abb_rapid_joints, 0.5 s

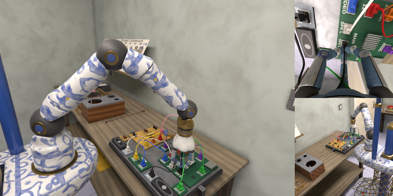R joints 39 39 9 94 -8 47 -7, 483 -273 97, 1 -1 -100, 94 -35 1, 4, tips 0 -9 147, 10 6 147, -8 5 146. Torso joints 565. Base. Camera 17 -637 588, 57 75 -33, 80 -60 2
MoveAbsJ [39.2,39.3,8.8,94.2,-7.7,46.5,-6.7], vmax, fine, tool0;
g_MoveTo 3.8;
Set_thumb [0.0,-8.6,146.9];
Set_index [10.4,6.2,146.9];
Set_middle [-7.9,4.5,146.3];
Set_torso [564.5];
Set_base [0.0,0.0,0.0];

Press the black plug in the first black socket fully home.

MoveAbsJ [39.1,39.7,8.7,94.2,-7.8,46.1,-6.7], vmax, fine, tool0;
g_MoveTo 1.4;
Set_thumb [0.0,-7.9,146.7];
Set_index [10.3,6.1,146.7];
Set_middle [-5.5,3.4,145.8];
